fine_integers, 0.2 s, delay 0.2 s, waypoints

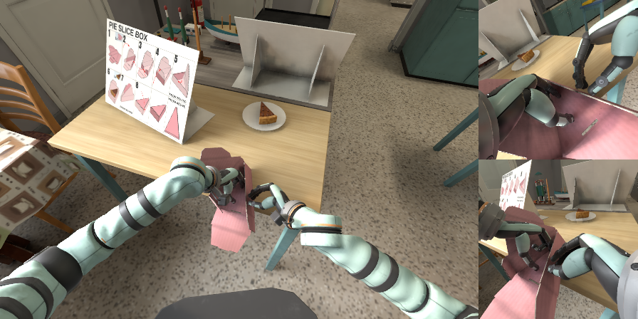R 394 -78 43, 21 74 -64, 96 -28 0, 6, tips 13 30 104, 18 49 105, 3 49 105. L 434 -42 14, -18 -28 -94, -84 55 0, 25, tips 13 -13 105, 12 -65 106, 5 -37 62. Base. Head -6 45. Camera 138 -9 557, 61 -7 -79, -10 -99 1
39402,-7757,4252,-19684,-14744,-9177,641,1275,3042,10394,1777,4940,10494,340,4947,10507,43443,-4194,1434,13448,-24936,2352,2548,1321,-1267,10467,1243,-6489,10576,482,-3661,6234,0,0,0,-1046,7841

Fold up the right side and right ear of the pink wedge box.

37134,-10519,3467,-21851,-12272,-10515,5613,1428,-142,10248,1755,6767,10506,338,6834,10510,43338,-4122,547,13507,-24822,2362,2625,1057,-1274,10532,1180,-6523,10507,476,-3602,6243,31,64,-10,-1043,7841
